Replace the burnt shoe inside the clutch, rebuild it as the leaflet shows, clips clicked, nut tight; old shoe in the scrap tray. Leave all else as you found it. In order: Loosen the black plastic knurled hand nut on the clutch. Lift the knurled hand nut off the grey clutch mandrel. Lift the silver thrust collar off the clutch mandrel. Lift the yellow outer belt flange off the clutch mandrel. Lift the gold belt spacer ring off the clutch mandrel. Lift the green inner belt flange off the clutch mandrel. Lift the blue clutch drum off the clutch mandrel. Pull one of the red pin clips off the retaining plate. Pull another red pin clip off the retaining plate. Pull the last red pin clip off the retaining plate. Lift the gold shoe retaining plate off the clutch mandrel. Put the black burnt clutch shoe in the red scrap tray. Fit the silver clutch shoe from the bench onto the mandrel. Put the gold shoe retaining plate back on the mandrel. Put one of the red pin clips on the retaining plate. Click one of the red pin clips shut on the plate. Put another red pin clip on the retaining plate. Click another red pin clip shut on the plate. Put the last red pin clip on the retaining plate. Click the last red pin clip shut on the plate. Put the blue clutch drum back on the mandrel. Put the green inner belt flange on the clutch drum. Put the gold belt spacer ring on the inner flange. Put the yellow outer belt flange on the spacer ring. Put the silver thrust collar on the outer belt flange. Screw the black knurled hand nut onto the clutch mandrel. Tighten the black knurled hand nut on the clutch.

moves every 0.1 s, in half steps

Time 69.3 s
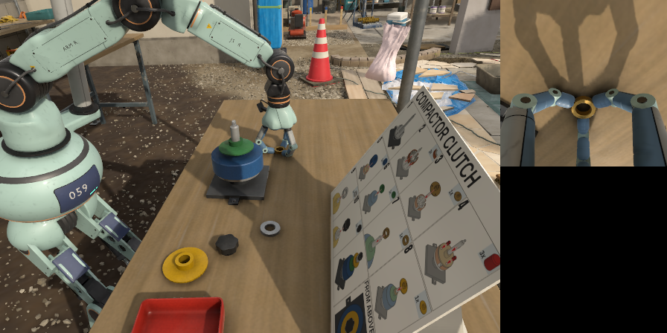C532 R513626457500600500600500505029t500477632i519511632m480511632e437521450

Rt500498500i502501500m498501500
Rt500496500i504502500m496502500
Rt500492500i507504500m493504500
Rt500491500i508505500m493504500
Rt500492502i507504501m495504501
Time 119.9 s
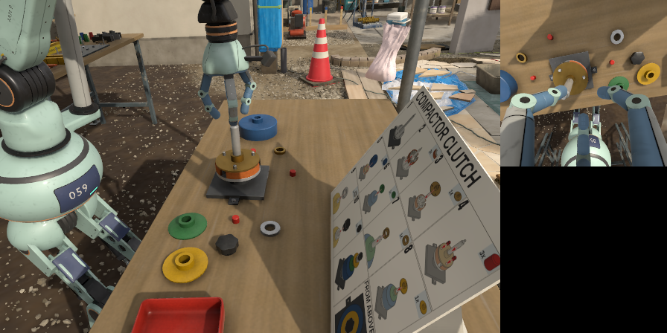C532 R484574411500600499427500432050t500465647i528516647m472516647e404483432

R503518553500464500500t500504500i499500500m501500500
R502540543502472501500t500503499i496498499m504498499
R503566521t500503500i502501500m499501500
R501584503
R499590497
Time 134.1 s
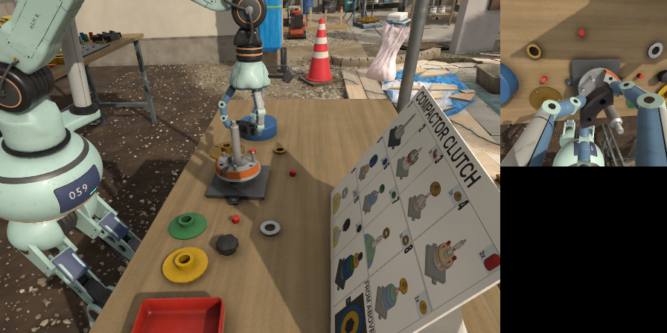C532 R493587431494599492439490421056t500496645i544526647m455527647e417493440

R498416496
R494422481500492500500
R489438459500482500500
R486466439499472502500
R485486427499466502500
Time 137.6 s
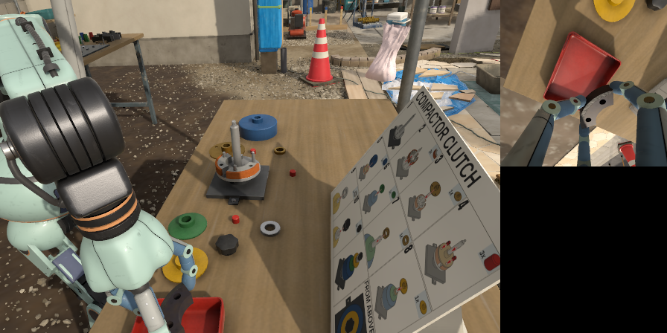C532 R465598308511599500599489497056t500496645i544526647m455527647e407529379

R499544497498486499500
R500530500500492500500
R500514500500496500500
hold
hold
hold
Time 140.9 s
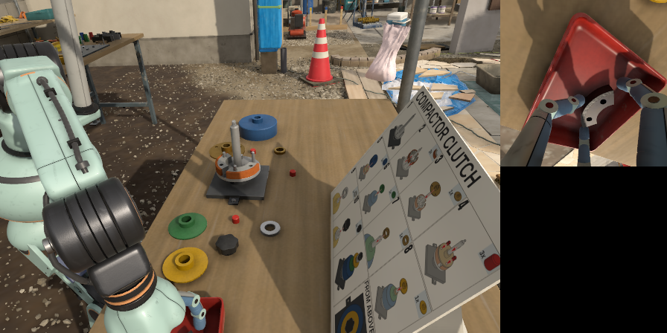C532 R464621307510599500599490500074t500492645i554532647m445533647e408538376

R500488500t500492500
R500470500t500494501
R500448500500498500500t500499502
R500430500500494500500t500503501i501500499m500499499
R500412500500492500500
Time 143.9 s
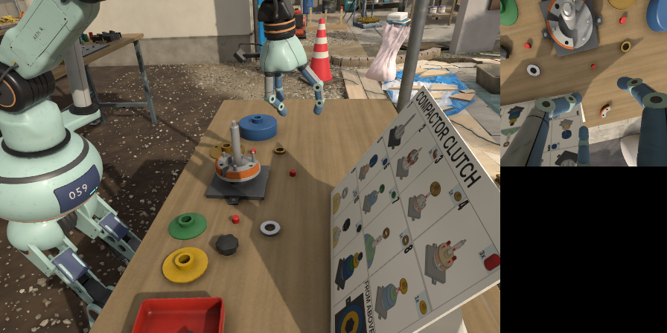C532 R516575416508600506577490564077t500488646i555532646m445532646e426505430

R535562570501486498500
R526580551501488498500
R514580529500490500500
R507570512500492500500
R503554502
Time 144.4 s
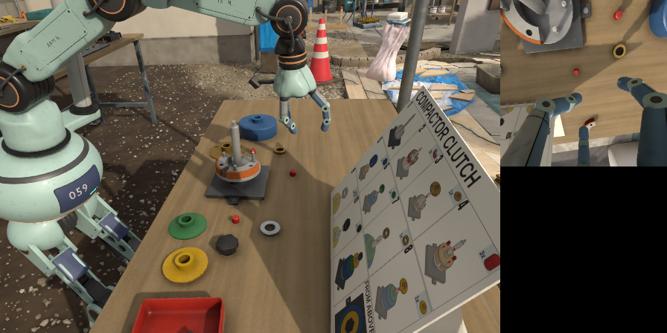C532 R521594428507600507569490572077t500488646i555532646m445532646e432514435

R501534498501498498500
R498518499
hold
hold
hold
hold
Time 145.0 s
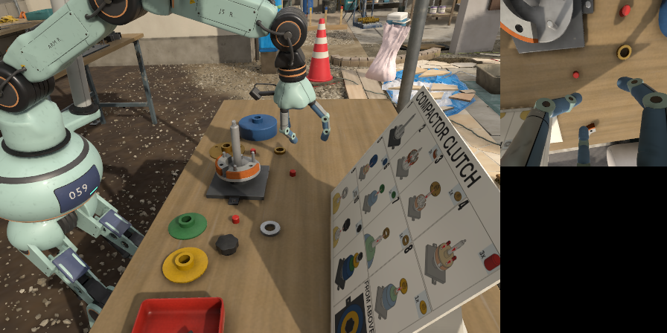C532 R522598428507599507568489572077t500488646i555532646m445532646e433515434

B503501500
B513505500
B526511500
B539517500
B549521500
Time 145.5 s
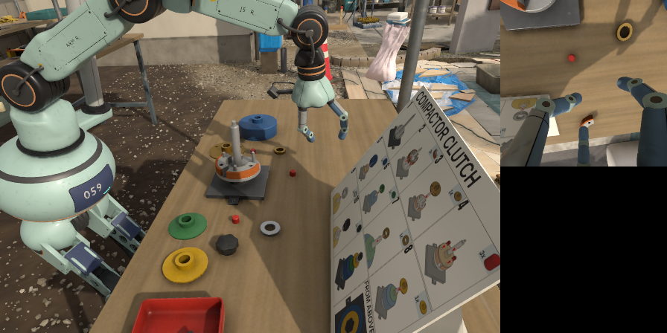C532 R535598427508599507568489572077t500488646i555532646m445532646e444515434

B554523500
B555523500
B552522500
B545519500
B535515501
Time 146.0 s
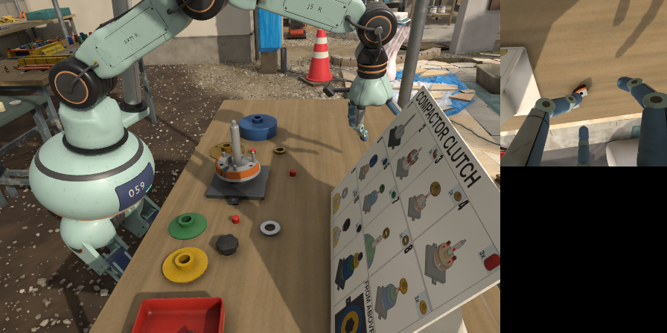C532 R566599427507599507568490572077t500488646i555532646m445532646e475515433

B523510501
B510504500
hold
hold
hold
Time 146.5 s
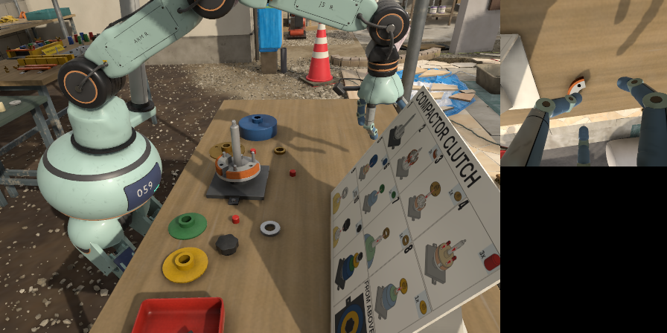C532 R569598427508599507568489572077t500488646i555532646m445532646e481515433

hold
hold
hold
R503510492
R508524484
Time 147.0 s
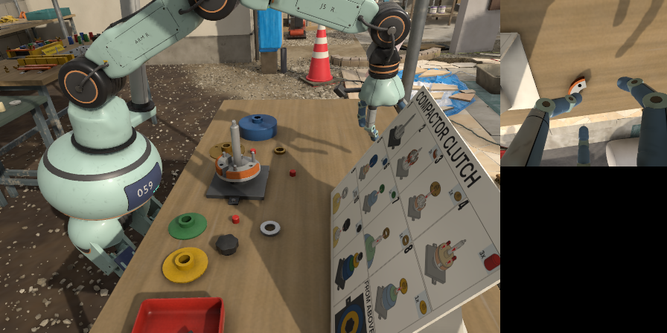C532 R570600426507599507568490572077t500488646i555532646m445532646e481516433

R514538473500498500500
R517548468
R516556470
R512562475500500500500
R508560484
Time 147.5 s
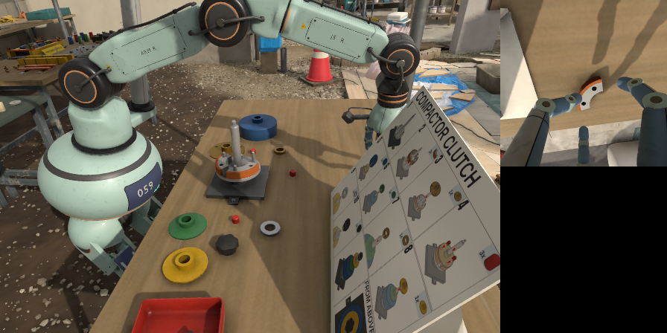C532 R574614418507599508568490573077t500488646i555532646m445532646e486528429

R504554493
R501540498
R500530500
R500514500
hold
Rt500498501
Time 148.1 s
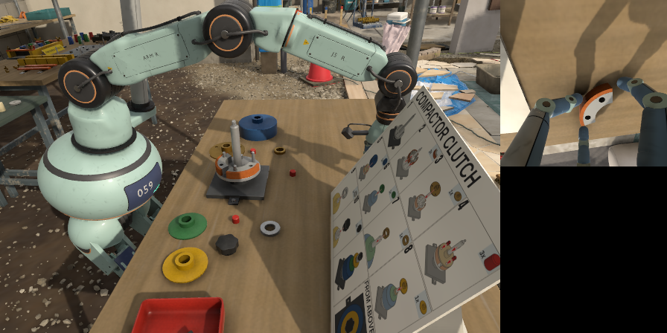C532 R574622418507599508568490573076t500489646i555532646m445532646e488533429

Rt500497502
Ri492495500m508495500
Rt500510497i488493501m512493501
Rt500512496i488493501m512493501
Rt500512496i492495500m509495500
Rt500512495i492495499m507495499
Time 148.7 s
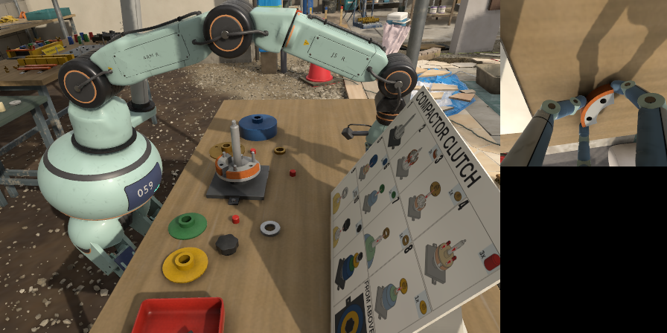C532 R574622418507599508568490573058t500496645i546527647m455527647e488533429

Ri489492499m510493499
Rt500510494i489491499m511491499
Rt500508493i490489499m510490499
R500500500t500507493i491488499m509488499
Rt500505493i492487499m509488499
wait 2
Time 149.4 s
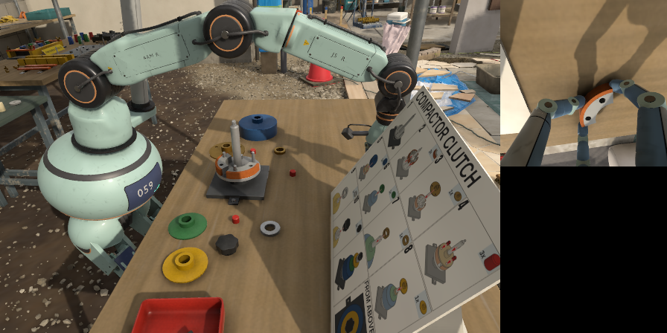C532 R574622418507599508568489573057t500494643i546524647m455524647e488533429

hold
R500490500
R500482500
R500474500
R500472500
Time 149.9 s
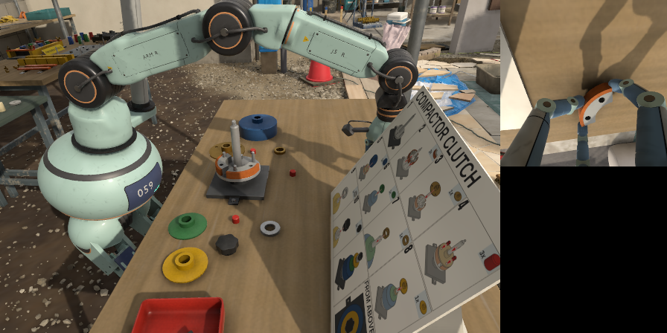C532 R574619418507599508568490573057t500493643i546523647m455524647e488532429

R500474500
R500478500
R500486500
hold
hold
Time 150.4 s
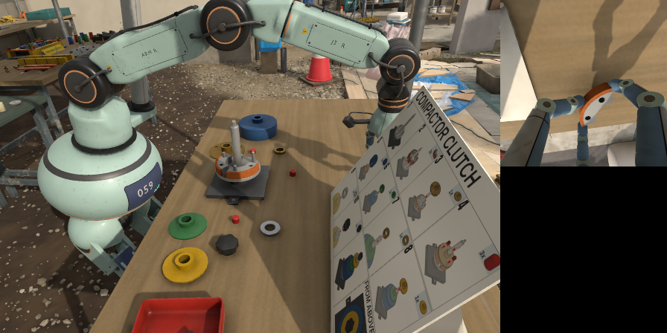C532 R574615418507599508568490573056t500493643i546523647m455524647e487530429

R493490507500504500500
R485482514500512500500
R476470525499520502500
R466462532498528503500
R462456535498532503500
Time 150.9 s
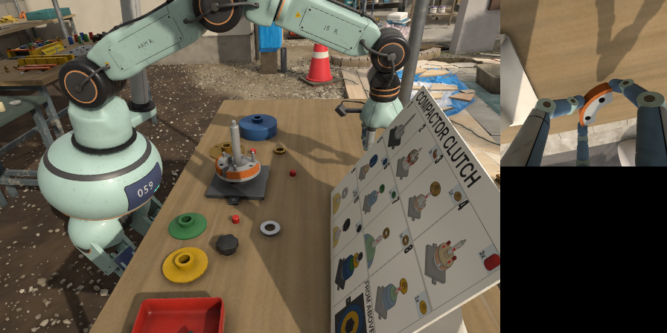C532 R569609423507600505577491563056t500493643i546523647m455524647e483519432

R459450532499536504500
R458446527499536504500
R457444517499536504500
R457442510499536504500
R458440505499536504500
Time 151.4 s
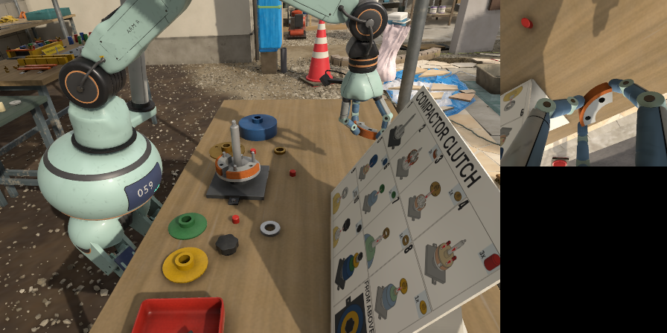C532 R558595428505600502594495533056t500493643i546523647m455524647e473502436

R458440505499536504500
R459440504499536504500
R459440504499536504500
R457442502499536504500
R462446503502534504500
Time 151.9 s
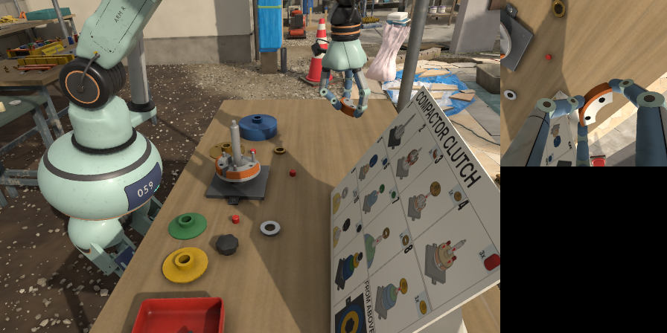C532 R546579430502600500600498500056t500493643i546523647m455524647e462490437

R467452502502528504500
R474464502501522503500
R483476500499522502500
R493486500502548501500
R497496501502578501500
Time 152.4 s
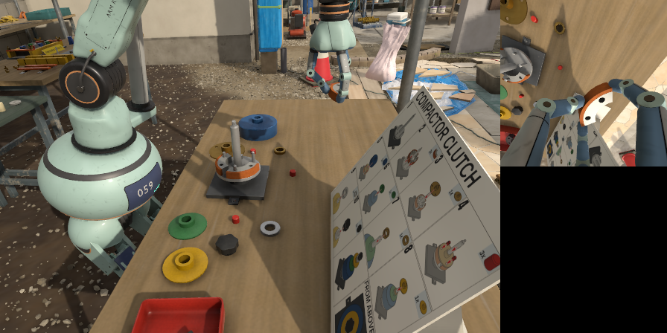C532 R540571430500600500595500469056t500493643i546523647m455524647e456485437

R500498500500594500500
R500498500500596500500
R500498500500598500500
R500500500500598500500
R502500501501598498500
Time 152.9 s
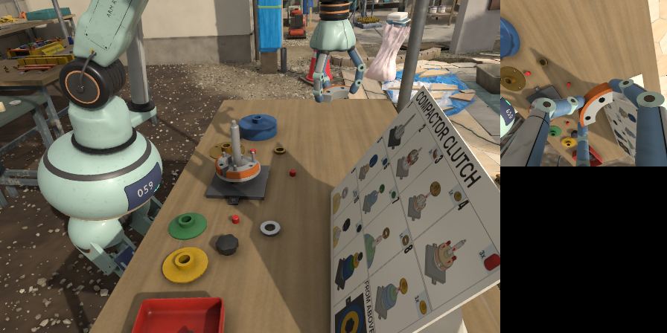C532 R540571430500600500535500406056t500493643i546523647m455524647e456485437

R500500500501598498500
R500498500500596500500
R500498500500594500500
R500498500494568501500
R500498500489542505500
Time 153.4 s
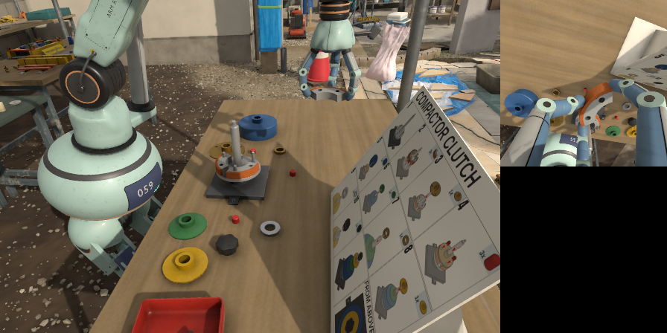C532 R540570430499600499454498411056t500493643i546523647m455524647e457486438

R501500503488530507500
R501500503490524508500
R500498500494516505500
hold
hold
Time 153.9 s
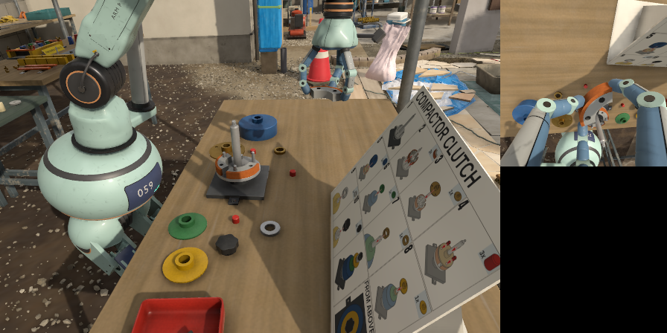C532 R540571430493599492439490422056t500493643i546523647m455524647e460488439

hold
B496498500
B487495500
B474489500
B462484499
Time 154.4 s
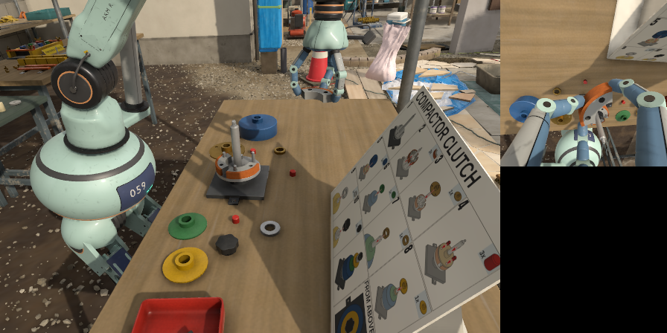C532 R533571430493599492439490421056t500493643i546523647m455524647e454488439

B452480499
B446478499
B445477500
B449478500
B455481499
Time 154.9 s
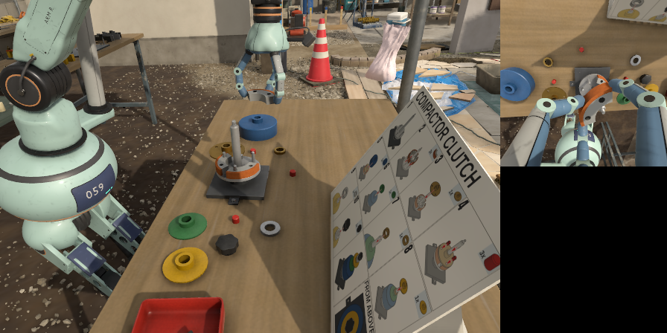C532 R501570431494600492439490422056t500493643i546523647m455524647e423488440

B466486499
B478491500
B491497500
hold
hold
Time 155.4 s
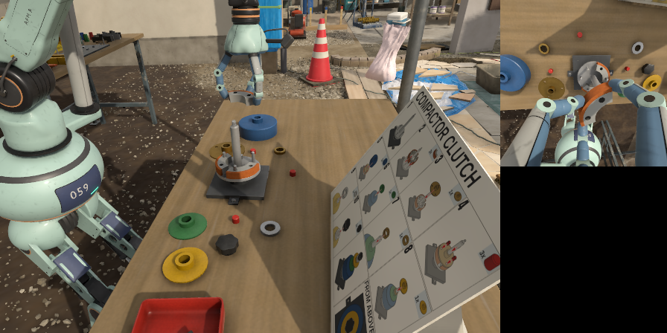C532 R493571431494599492439490422056t500493643i546523647m455524647e412488440

hold
hold
hold
hold
R497506501494502505500
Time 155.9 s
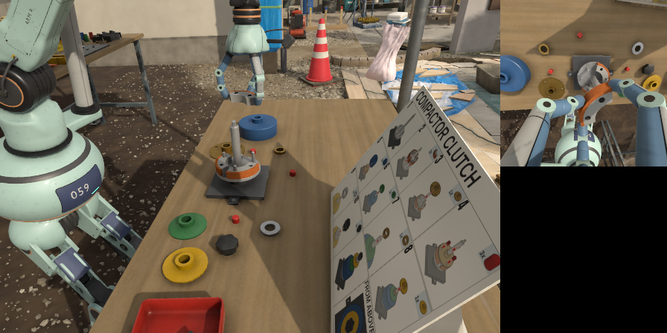C532 R493571431493599492439489422056t500493643i546523647m455524647e412488440

R494514501489502509500
R496532502493502507500
R497548501495502504500
R499564497
R500572500500500500500
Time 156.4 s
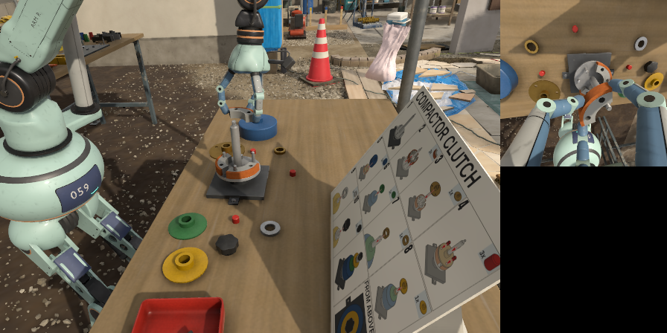C532 R492583431488598486438482424056t500493643i546523647m455524647e417491441

R500576500
R500568500
R500558500
R500544500
R500532500
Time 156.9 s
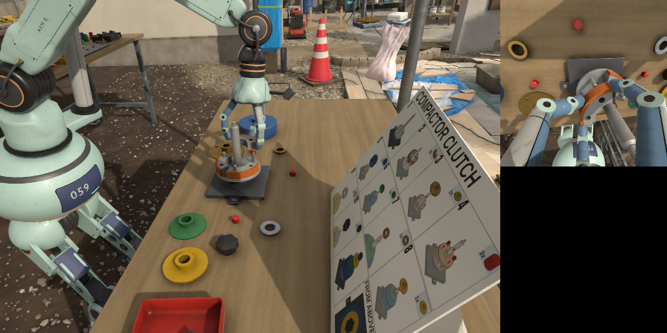C532 R492599431488598487438482423056t500493643i546523647m455524647e422497441

R500520500
R500510500
hold
hold
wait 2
R502502501
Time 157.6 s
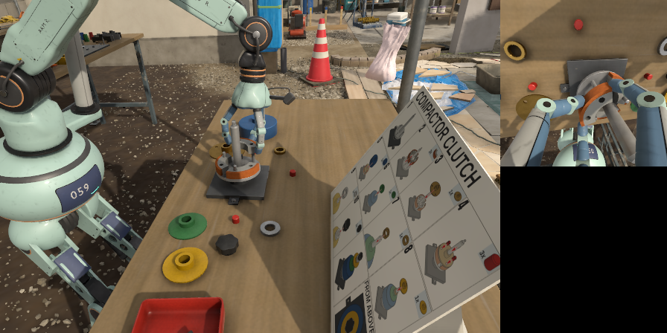C532 R492602431488598487438482423056t500493643i546523647m455524647e423498441

R503506502497498501500
R502510501
R500512500500500500500
R500514500
R500518500
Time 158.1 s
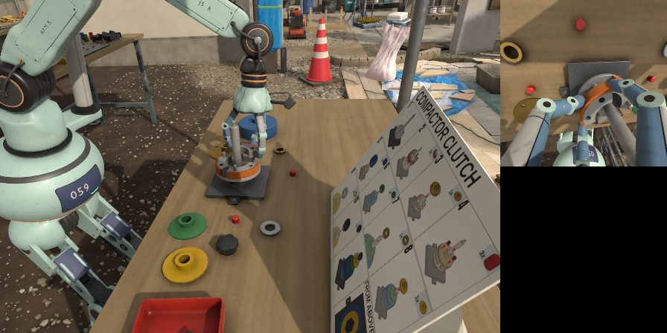C532 R492605431488598486439482423056t500493643i546523647m455524647e424499441

R500520500
R500522500
R500520500
R500516500
R500510500
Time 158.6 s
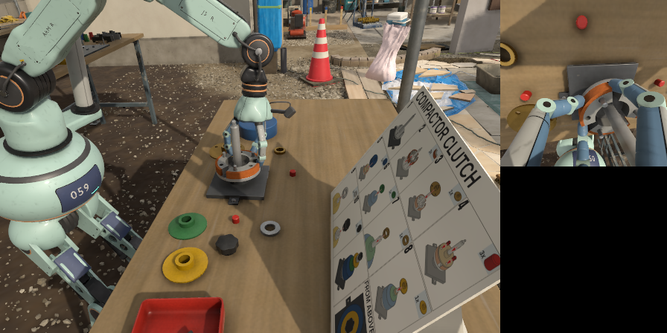C532 R492611431488598486439482423056t500494643i546523647m455524647e426502441

hold
hold
Rt500492505i508505500m490506500
Ri511507499m488507499
Rt500491505i512507499m488507499
Rt500496502i505504499m496503499
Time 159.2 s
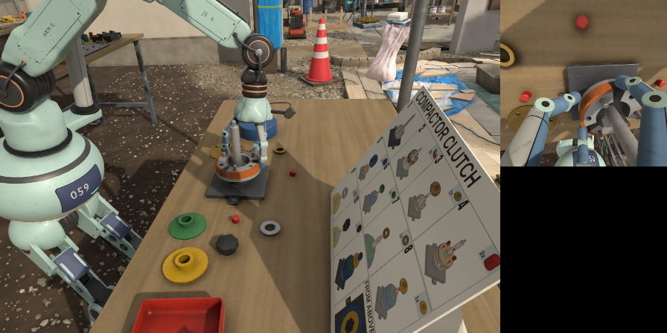C532 R492611431488598486439482423078t500485648i556529646m444530646e426502441

Rt500501500i499501500m502499500
Rt500503499i493498501m505498501
Ri488497501m504498501
Rt500502499i486496500
Ri495498500
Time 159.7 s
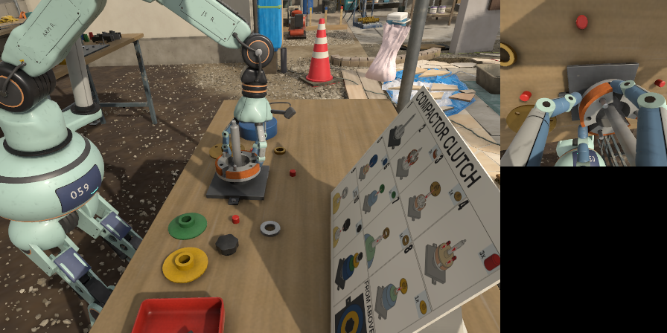C532 R492611431488598486439482423066t500488647i544526647m449528647e426502441

Ri503501500m501500500
Ri510503500
Ri508503500
R500498500i503502500
R500486500i499502500
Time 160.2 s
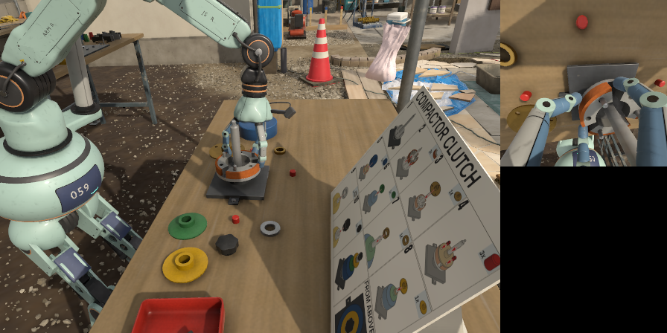C532 R492610431488598486439482423070t500488647i552528647m449528647e426502441

R500472500i497502499
R500452500i496503499
R500434500i498501499m500501500
R498420499i501500500
R498412499
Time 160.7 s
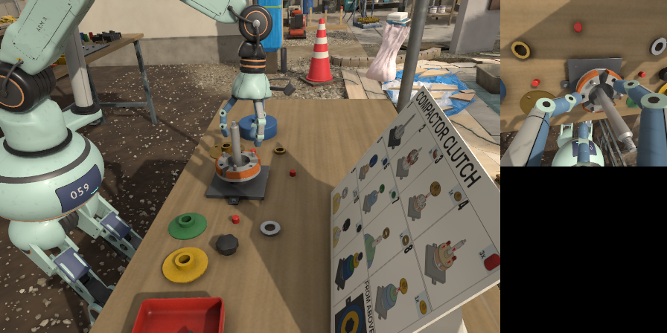C532 R492594431489598486439482423069t500488647i549530646m450529647e421496441

R500410500
R498412503
R485426522503500499500
R471442543504498498500
R457466567505496496500
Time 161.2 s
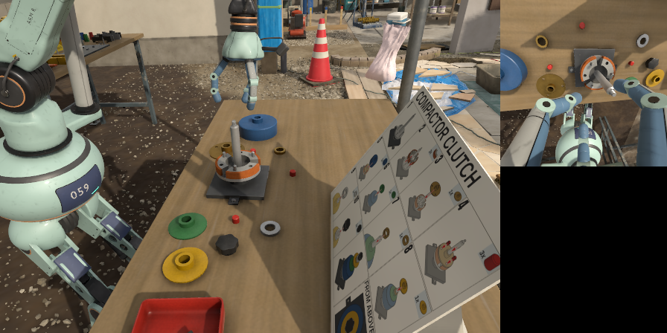C532 R488574437490599488439484422069t500488647i550530646m450529647e412487443

R448490583509496494500
R445512588509498494500
R448530581509498494500
R457556567509496494500
R469580549509496494500
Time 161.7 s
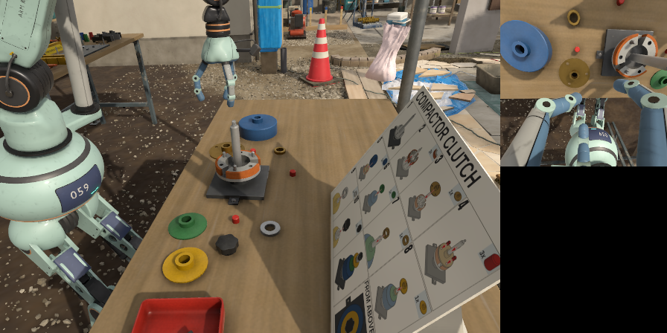C532 R475582458497600495441494419069t500488647i550530646m450529647e401479447

R481594531508498496500
R490596518507498497500
R496586509507498497500
R498572503
R498552499
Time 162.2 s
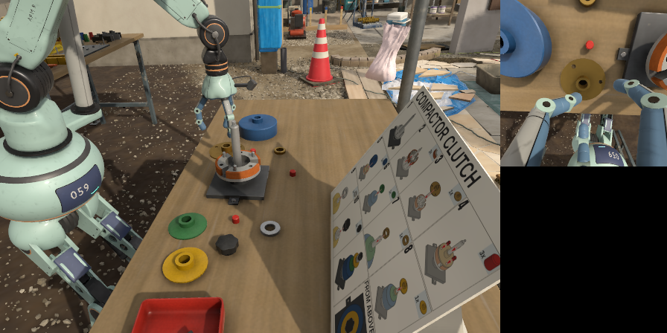C532 R473605462499600499442499419069t500488647i550530646m450529647e408484449

R500532500501500498500
R500516500
hold
hold
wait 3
Rt500488500i495496500m504498499
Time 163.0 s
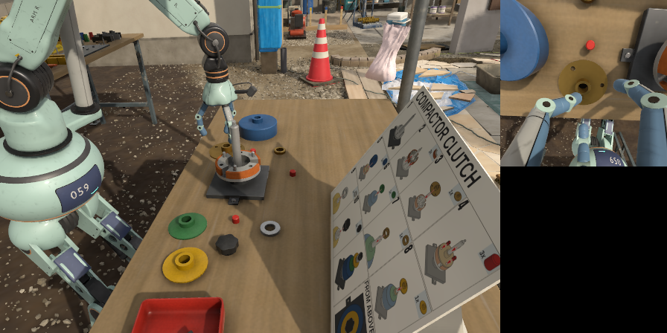C532 R473608462500600500442500419069t500488647i550530646m450529647e411486449

R500502500t500481499i490493500m509495499
R500510500t500483500i489493501m510495500
R500520500t500491500i489494500m511494500
R502534501500502500500i490494500m510494500
R502542501i489494500m510494500
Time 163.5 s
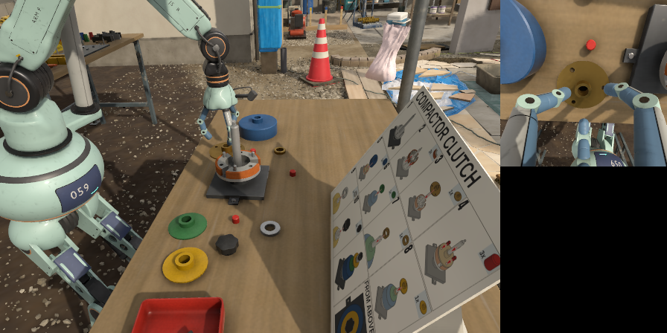C532 R473612462500600500442500419061t500469647i536521647m463522647e413488449

R502540501i491495500m510494500
R500534500t500503499i497498499m503498499
R500526500t500509497i491494496m510494497
R500520500t500502499i497498499m503498499
R500510500t500505499i491495498m509495498
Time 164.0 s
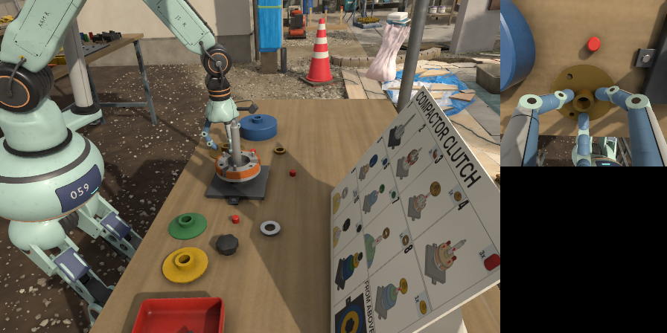C532 R473621462500600500441500419039t500475645i524514644m474515645e418492450

Rt500494502i502502502m499501502
Rt500494502i503502502
Rt500492502m496502502
Rt500503501i497498501m503498501
R500504500t500502500i499499500m501499500
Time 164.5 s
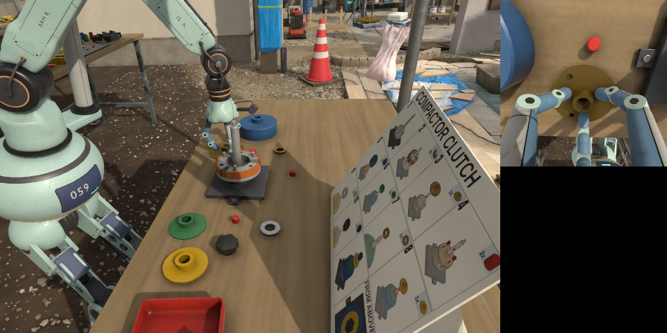C532 R473621462500600500441500419042t500470646i525514646m476514646e418492450

Rt500508498i491495497m509495497
Rt500513495i484491493m516491493
R500502500t500514495i483490493m516491493
R500488500t500509497i488493495m510494496
R500472500t500509497m511494496
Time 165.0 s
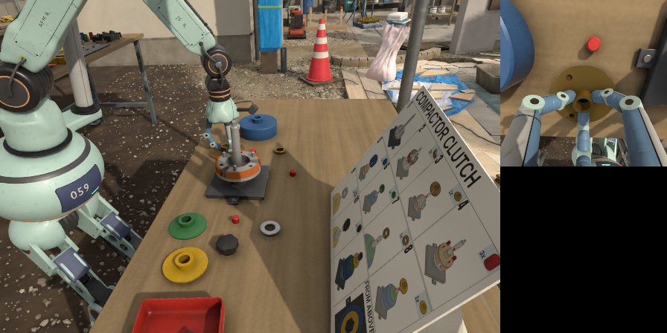C532 R473620462500600500441500419026t500478645i518511645m483510644e417492450

R500452500t500510496i487492493m512493494
R500432500m513493494
R500414500
R498402499
R498400496
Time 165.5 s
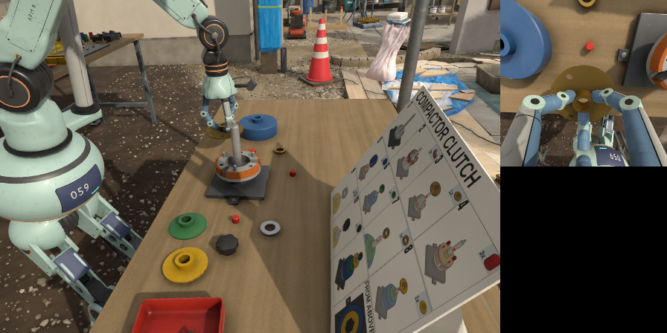C532 R473601462500600500441500419026t500478645i518510645m483510645e407483449

R501398491
R506398480
R508406467
R513420446
R519438426
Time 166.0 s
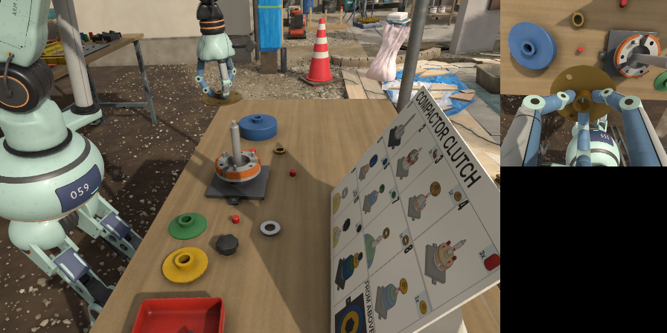C532 R475576455500600500441500419026t500478645i518510645m483510645e396477445

R524464412
R524488405
R525498403
R525500406
R521504420
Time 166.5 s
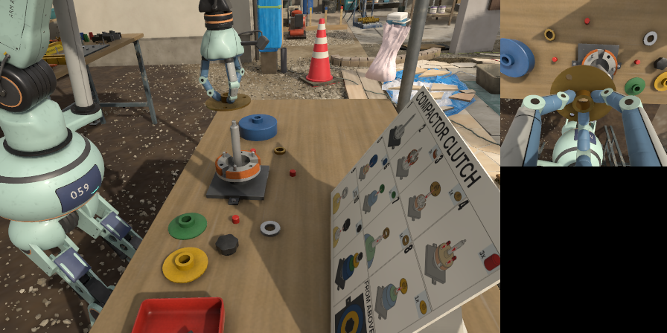C532 R482571430500600501441500419026t500478645i518510645m483510645e400479438

R514510437
R510514461
R506516480
R503510492
hold
